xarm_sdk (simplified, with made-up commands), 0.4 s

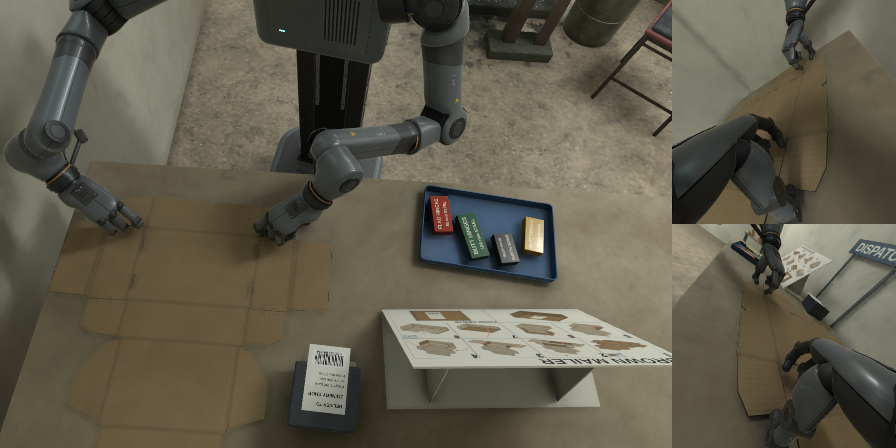R 542 -342 10, 4 11 -99, 38 92 12, 35, tips 17 10 112, 27 81 113, 6 44 75, -13 41 66. L 483 7 8, 9 -9 -99, -66 74 -13, 34, tips 16 -11 112, 27 -81 113, 6 -44 75, -13 -40 67. Base. Camera 869 168 921, -43 -5 -90, -21 98 5
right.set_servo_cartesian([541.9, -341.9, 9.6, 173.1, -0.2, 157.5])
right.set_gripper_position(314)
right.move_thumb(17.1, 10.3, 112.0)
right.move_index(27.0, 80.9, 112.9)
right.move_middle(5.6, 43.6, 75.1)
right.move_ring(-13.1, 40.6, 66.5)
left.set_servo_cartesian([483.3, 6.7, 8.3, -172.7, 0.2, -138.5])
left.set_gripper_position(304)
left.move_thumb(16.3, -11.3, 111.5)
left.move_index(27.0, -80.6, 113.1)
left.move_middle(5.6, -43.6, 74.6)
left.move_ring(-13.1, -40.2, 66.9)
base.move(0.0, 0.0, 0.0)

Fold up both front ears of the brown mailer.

right.set_servo_cartesian([492.6, -297.9, 10.8, 172.3, -0.2, 152.6])
right.set_gripper_position(180)
right.move_thumb(21.0, 15.4, 110.0)
right.move_index(27.6, 80.9, 112.9)
right.move_middle(5.6, 43.9, 74.5)
right.move_ring(-13.2, 40.5, 66.6)
left.set_servo_cartesian([462.0, 47.6, 8.2, -172.4, 0.0, -143.3])
left.set_gripper_position(173)
left.move_thumb(20.2, -15.2, 110.6)
left.move_index(27.4, -80.7, 113.1)
left.move_middle(5.6, -43.6, 74.7)
left.move_ring(-13.2, -40.6, 67.1)
